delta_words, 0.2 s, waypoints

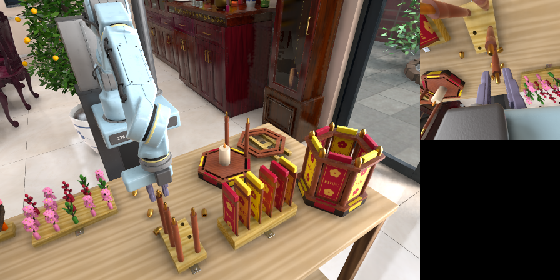R -132 443 432, 0 100 0, -87 0 -49, 21. Camera 615, -2 57 82, 100 4 0

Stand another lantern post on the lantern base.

R down 27 near 1 tipaway 0
